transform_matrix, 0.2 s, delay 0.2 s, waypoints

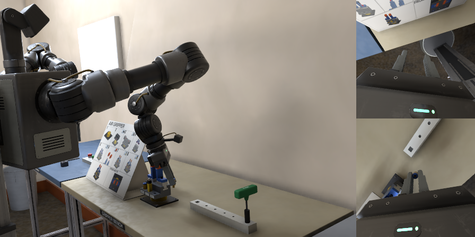R 405 -305 110, 20 -26 -94, -80 -60 0, 14. L 370 183 227, 0 0 -100, -71 -70 0, 44. Base. Camera -523 -1139 500, 76 64 -14, 64 -77 -7
right matrix: 0.564 -0.801 0.201 0.405 -0.756 -0.599 -0.264 -0.305 0.331 -0.003 -0.943 0.110; gripper: 0.014
left matrix: 0.705 -0.709 -0.004 0.370 -0.709 -0.705 0.001 0.183 -0.004 0.002 -1.000 0.227; gripper: 0.044
base: 0.000 0.000 0.000

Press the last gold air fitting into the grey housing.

right matrix: 0.837 -0.462 0.294 0.398 -0.437 -0.887 -0.150 -0.208 0.330 -0.003 -0.944 0.095; gripper: 0.000
left matrix: 0.701 -0.713 0.002 0.370 -0.713 -0.701 0.002 0.183 0.000 -0.003 -1.000 0.227
